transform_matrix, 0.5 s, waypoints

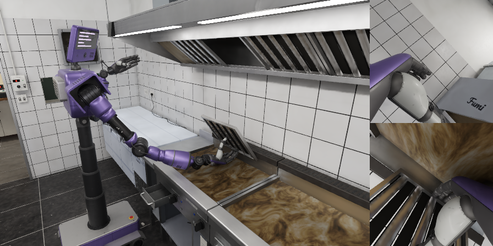R 1025 -665 1031, 79 1 62, 62 0 -79, 168, tips 25 -13 213, 37 186 215, 7 197 212, -22 194 207, -49 191 173. L 657 430 1707, 62 -77 16, -70 -63 -34, 168, tips 26 19 216, 37 -182 218, 7 -183 219, -22 -184 213, -49 -181 180. Camera -252 -1957 1845, 51 80 -32, 84 -55 -3
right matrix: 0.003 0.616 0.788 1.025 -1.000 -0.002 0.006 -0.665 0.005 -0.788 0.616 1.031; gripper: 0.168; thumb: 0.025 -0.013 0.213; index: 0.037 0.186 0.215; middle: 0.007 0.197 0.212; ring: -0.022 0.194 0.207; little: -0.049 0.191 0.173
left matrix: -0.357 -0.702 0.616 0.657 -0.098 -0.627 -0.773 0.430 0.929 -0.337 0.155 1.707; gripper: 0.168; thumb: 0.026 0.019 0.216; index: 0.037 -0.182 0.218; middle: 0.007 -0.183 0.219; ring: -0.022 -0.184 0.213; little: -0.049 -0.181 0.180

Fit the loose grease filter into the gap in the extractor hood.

right matrix: 0.002 0.664 0.748 1.028 -1.000 0.003 0.000 -0.670 -0.002 -0.748 0.664 1.053; thumb: 0.027 -0.025 0.211; index: 0.037 0.190 0.212; middle: 0.007 0.191 0.214; ring: -0.022 0.194 0.208
left matrix: -0.357 -0.702 0.616 0.657 -0.098 -0.627 -0.773 0.431 0.929 -0.336 0.156 1.707
